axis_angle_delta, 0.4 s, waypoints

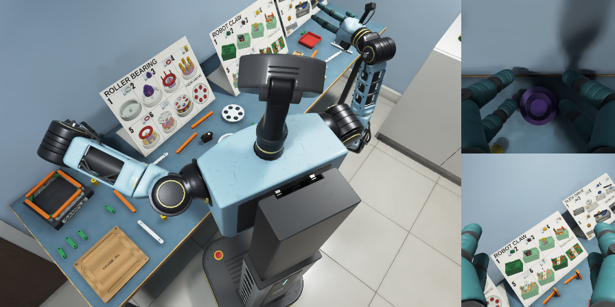R 422 -446 454, 99 -5 -10, -8 -92 -39, 112, tips 19 -66 131, 19 66 131, -19 66 131, -19 -66 131. L 601 469 52, 53 22 -82, 39 -92 0, 48, tips 19 32 131, 19 -32 131, -19 -32 131, -19 32 131. Base. Camera -254 242 1030, 49 -23 -84, -43 -90 0

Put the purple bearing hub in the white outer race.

right position: 0.0 0.0 -0.8
left position: 0.0 0.0 -0.8; gripper: 4.8; thumb: 0.0 0.0 0.0; index: 0.0 0.0 0.0; middle: 0.0 0.0 0.0; ring: 0.0 0.0 0.0
base: 0.0 0.0 0.0
